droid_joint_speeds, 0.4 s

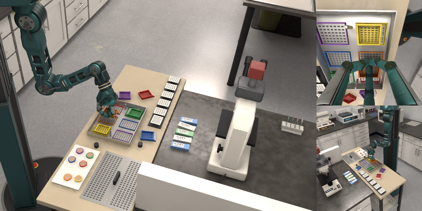R joints 15 -2 125 -26 -92 -145, 367 -127 948, 0 1 -100, -52 85 1, 0, tips 0 -7 152, 6 3 151, -10 6 153. Torso joints 775. Base. Camera 240 -1376 2136, 22 72 -66, 97 -22 8

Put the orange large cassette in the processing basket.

[0.09, -0.03, 0.00, 0.04, 0.07, -0.04, 0.92, 0.000, 0.000, 0.000, 0.002, 0.003, 0.004, -0.003, 0.001, 0.003, 0.000, 0.000, 0.000, 0.000]
